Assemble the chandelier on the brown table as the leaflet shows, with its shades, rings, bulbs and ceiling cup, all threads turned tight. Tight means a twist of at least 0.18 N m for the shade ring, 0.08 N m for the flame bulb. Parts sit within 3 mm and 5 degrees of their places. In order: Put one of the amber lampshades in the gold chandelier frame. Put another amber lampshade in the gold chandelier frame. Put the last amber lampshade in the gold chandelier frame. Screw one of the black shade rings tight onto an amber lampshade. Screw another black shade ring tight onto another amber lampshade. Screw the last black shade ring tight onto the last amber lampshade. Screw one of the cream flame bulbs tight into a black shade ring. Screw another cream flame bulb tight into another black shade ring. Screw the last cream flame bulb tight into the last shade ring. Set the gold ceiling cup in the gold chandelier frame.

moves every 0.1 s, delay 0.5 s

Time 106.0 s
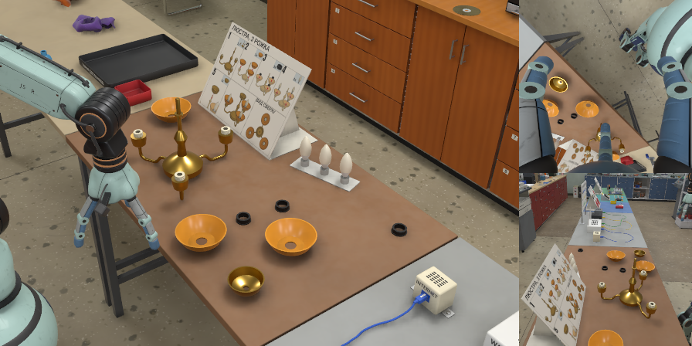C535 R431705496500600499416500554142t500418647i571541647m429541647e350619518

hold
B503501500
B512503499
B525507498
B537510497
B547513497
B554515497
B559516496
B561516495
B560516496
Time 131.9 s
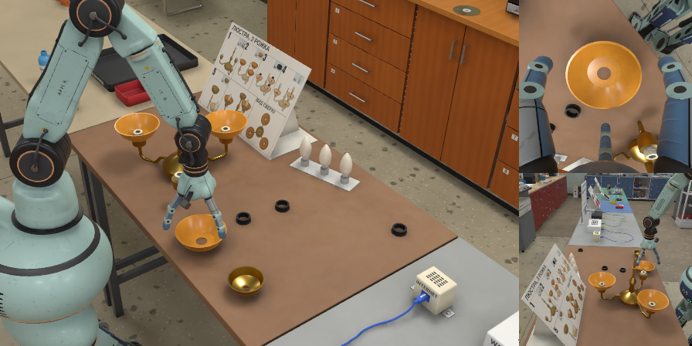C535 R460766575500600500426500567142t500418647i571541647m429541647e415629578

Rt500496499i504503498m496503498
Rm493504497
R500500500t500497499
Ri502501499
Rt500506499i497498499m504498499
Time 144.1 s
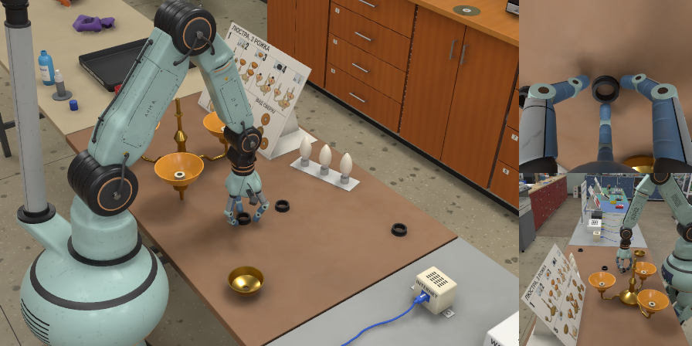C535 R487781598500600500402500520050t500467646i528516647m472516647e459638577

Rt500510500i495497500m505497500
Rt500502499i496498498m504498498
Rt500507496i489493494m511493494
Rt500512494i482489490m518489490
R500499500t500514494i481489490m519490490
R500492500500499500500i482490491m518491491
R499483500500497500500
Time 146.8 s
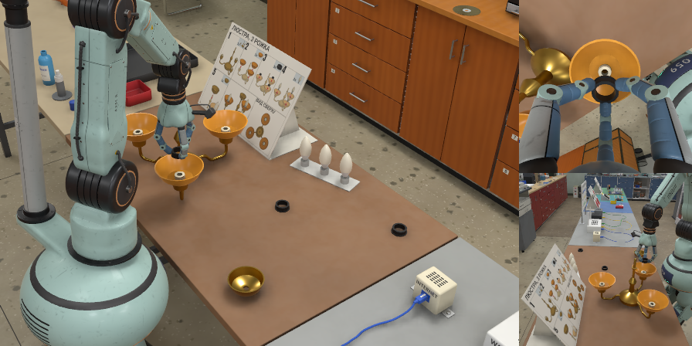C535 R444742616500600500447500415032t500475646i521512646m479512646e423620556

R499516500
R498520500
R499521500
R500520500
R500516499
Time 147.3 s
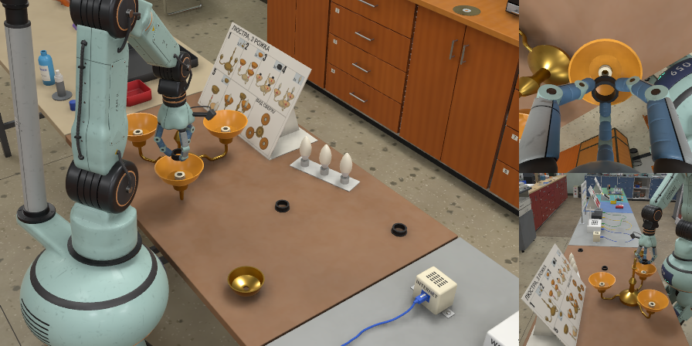C535 R444744616500600500447500415032t500475646i521512646m479512646e424620557

R500512499
R500508500
R500505500
R500504500
R500503500500501500500
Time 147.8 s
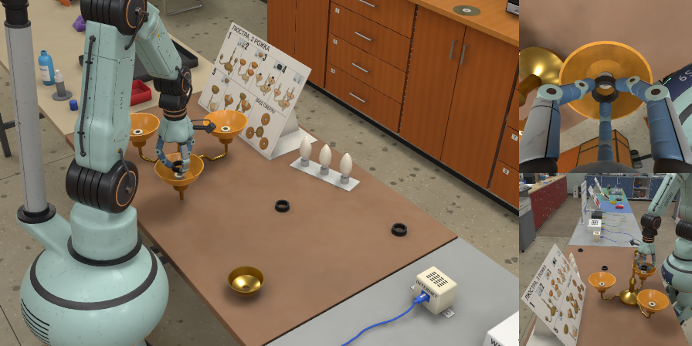C535 R444754616500600500447500415032t500475646i521512646m479512646e427622566

R500502500500507500500
R500500500500514500500
R500500500500525500500
R500501500499536500500
R500501500499544500500
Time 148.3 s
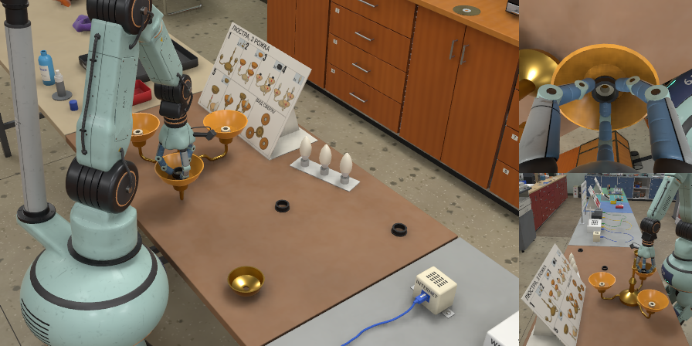C535 R444757616500600500446500416032t500475646i520512646m479512646e428623568

R500501500500550500500
R500500500500551500500
R500500500500552500500
R500501500499552500500
R500501500499552500500
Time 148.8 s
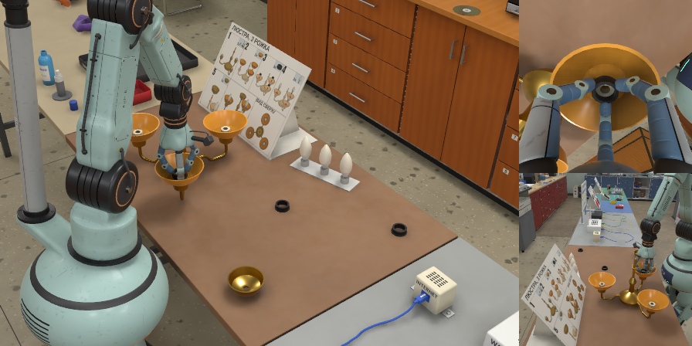C535 R444757616500600500410500456032t500476646i521512646m479512646e428623569

R500500500500553500500
R500500499500553500500
R500501499500551500500
R500501500500552500500
R500500500500553500500
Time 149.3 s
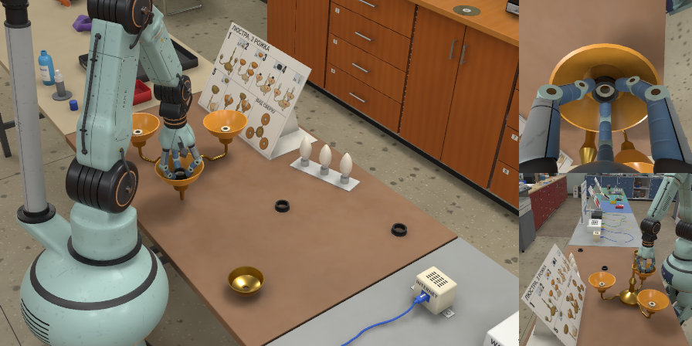C535 R444758616500600500412500548032t500476646i521512646m479512646e428623569

R500501500500553500500
R500501499500552500500
R500500499500552500500
R500501500500552500500
R500501500500553500500
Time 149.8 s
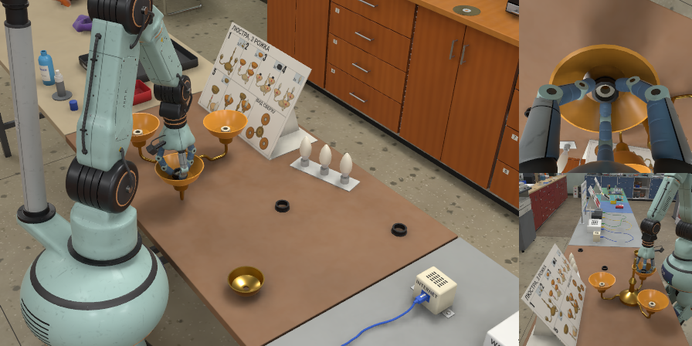C535 R444758617500600500481500598032t500476646i521512646m479512646e428623569

R500500500500552500500
R500500500500551500500
R500501500500551500500
R500501500500551500500
R500500500500552500500
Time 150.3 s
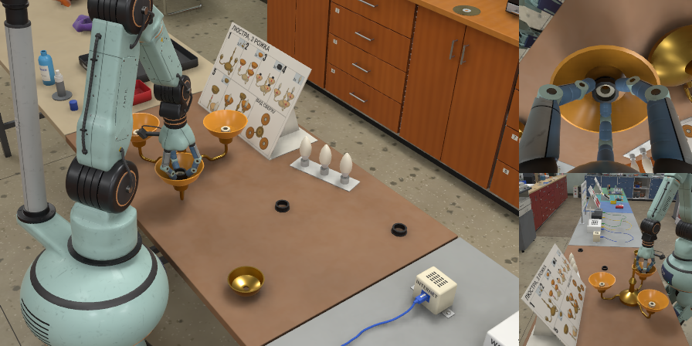C535 R444758617500600500572500570032t500476646i521512646m479512646e428623569

R500500500500552500500
R500501500500551500500
R500501500500552500500
R500500500500552500500
R500500500500551500500
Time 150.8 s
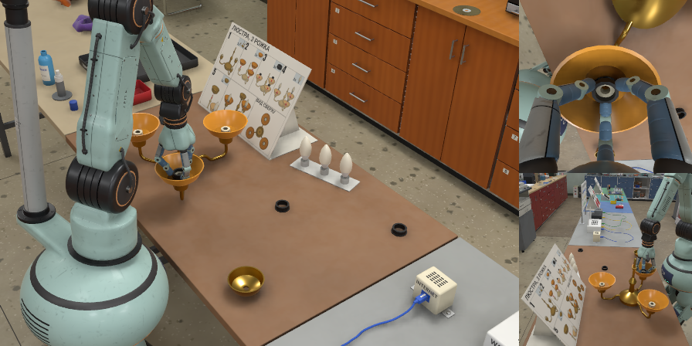C535 R444758616500600500595500470032t500476646i521512646m479512646e429623569

R500501500500544500500
R500501500499534500500
R500500500499520500500t500514494i483491492m517489492
hold
hold
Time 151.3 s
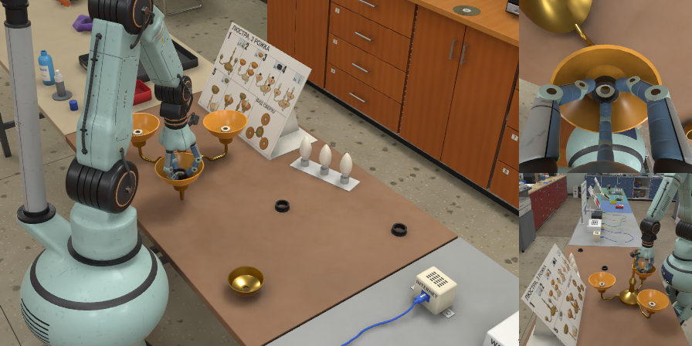C535 R444758616500600500537500407032t500476646i521512646m479512646e429623569

hold
R500501500500498500500t500507497i491495496m509494496
R500501500500495500500t500501500i500499500m501500500
R500500500500492500500t500498500i502501500m498501500
R500500500500488500500t500496500i504502500m497502500
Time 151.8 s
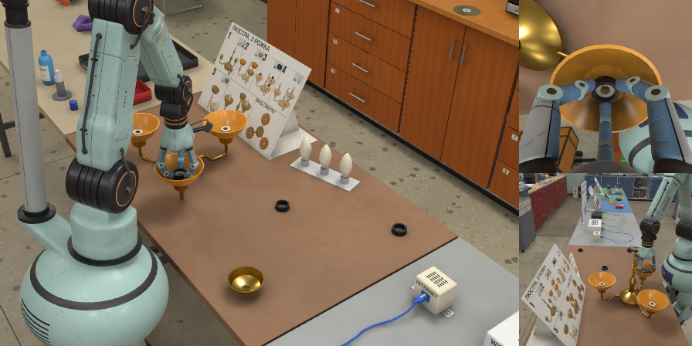C535 R444758616500600500496500400032t500476646i520512646m479512647e429624569

R500501500500477500500t500494500i505503500m495503500
R500501500500465500500t500495500i505502500m496503500
R500500500501456500500t500498500i503501500
R500499500501449500500
R500499500500446500500
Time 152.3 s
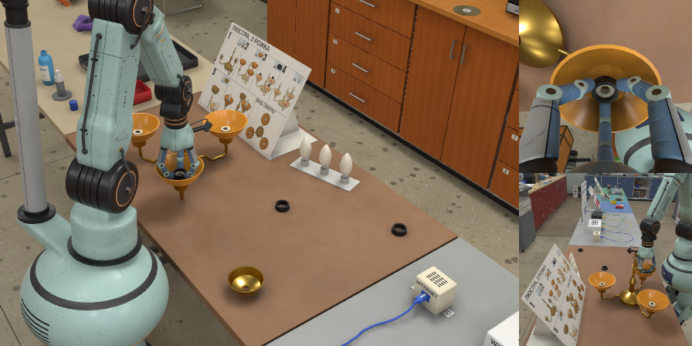C535 R444758616500600500508500400037t500473646i523514647m477513647e429624569

R500500501500446500500
R500500501500446500500
R500500500500445500500
R500500500500445501500
R500500500500447501500
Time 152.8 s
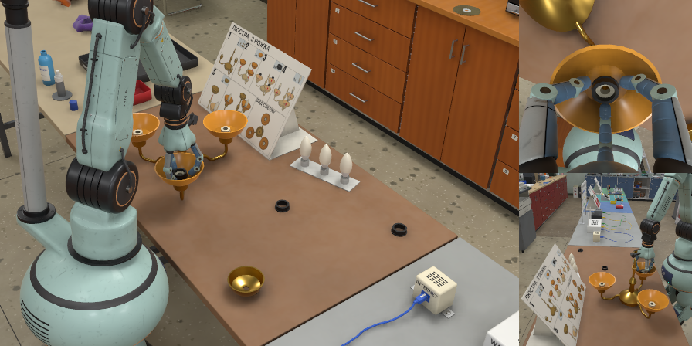C535 R444758616500600500580500440046t500469646i527515647m473516647e428623569

R500500500500446500500
R500500500500445500500
R500500500500445500500
R500500500500446500500
R500500500500446500500
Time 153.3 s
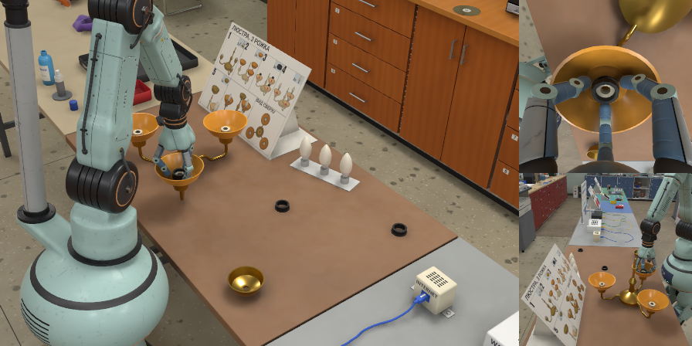C535 R444758617500600500593500536046t500469646i527515647m473516647e429624569

R500500500500445501500
R500500500500445501500
R500500500500446500500
R500500500500445500500
R500499500500445500500
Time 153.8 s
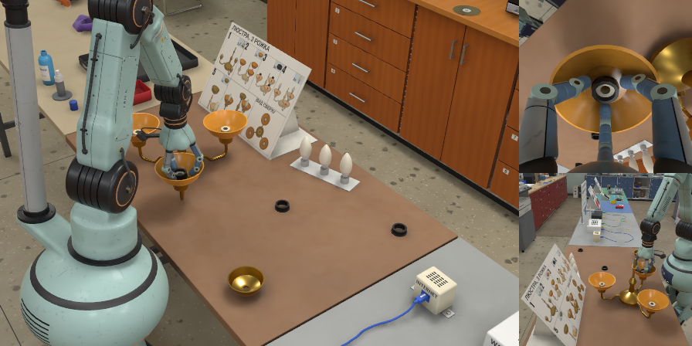C535 R444758617500600500527500596046t500469646i527515647m473516647e428624569

R500499500501445500500
R500500500501448500500
R500500500500456500500
R500500500500466500500
R500500500500480500500
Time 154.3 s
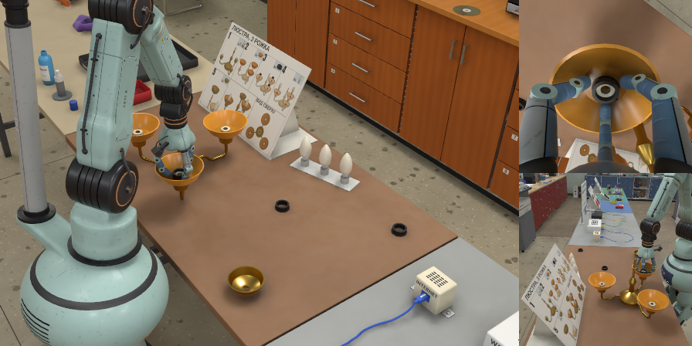C535 R444758617500600500423500564046t500469646i527515647m473516647e429624569

hold
R500500500500499500500
hold
hold
R500500500500502500500t500505500i495497500m506497500
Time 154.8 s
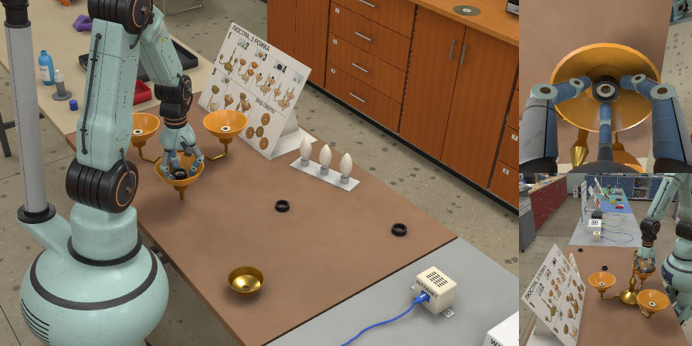C535 R444758617500600500400500498046t500469646i527515647m473516647e428623569

R500500500500505500500t500511500i489494500m511494500
R500500500500507500500t500511500m511494500
R500500500500509500500t500501500i497499499m503498499
R500500500500518500500t500505497i491495495m508495495
R500501500500529500500t500511494i484491491m515491491
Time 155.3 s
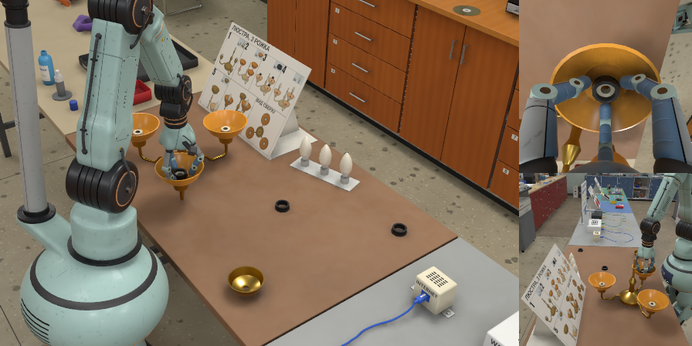C535 R444758617500600500400500498044t500470646i526515647m474515647e428623569

R500501500500539500500t500513494i482491491m517490491
R500500500500547500500
R500500500499551500500
R500500500499550500500
R500500500500550500500
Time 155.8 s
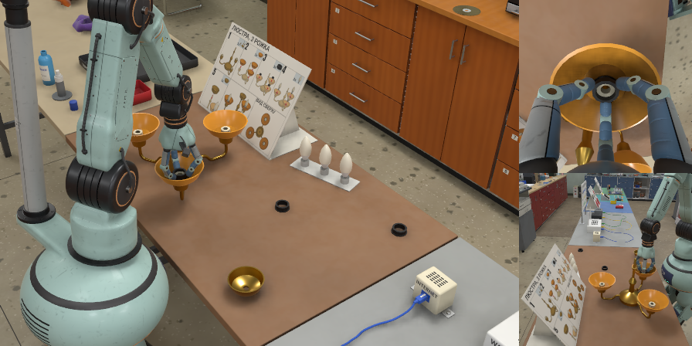C535 R444758617500600500406500534032t500476646i522512646m480512646e429623569

R500500500500551500500
R500500500500550500500
R500500500500549500500
R500500500500550500500
R500500500500550500500
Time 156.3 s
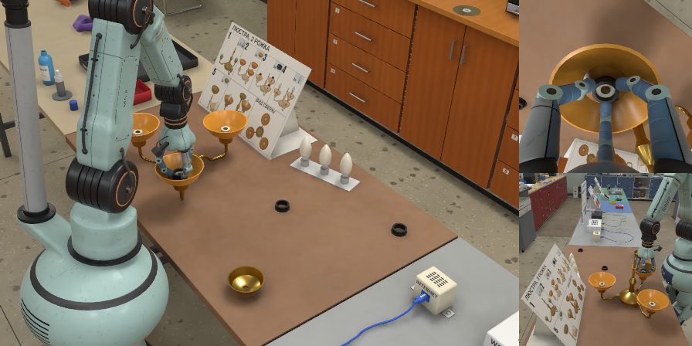C535 R444758617500600500473500596032t500476646i521512646m480512646e429624569

R500500500500550500500
R500500500500550500500
R500500500500550500500m515490492
R500500500499550500500
R500500500499550500500
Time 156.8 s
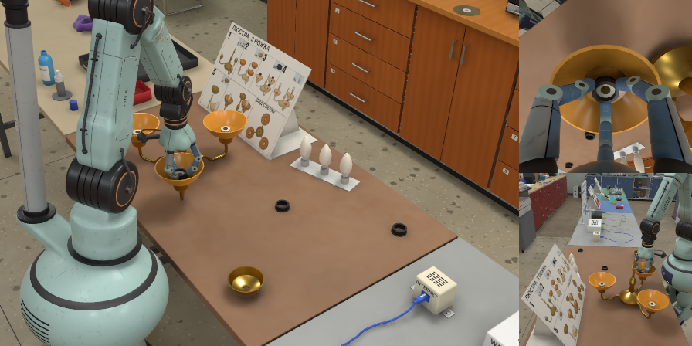C535 R444758616500600500563500578032t500476646i521512646m480512646e429624569

R500500500500550500500
R500500500500550500500
R500500500500551500500
R500500500500550499500
R500500500500550499500
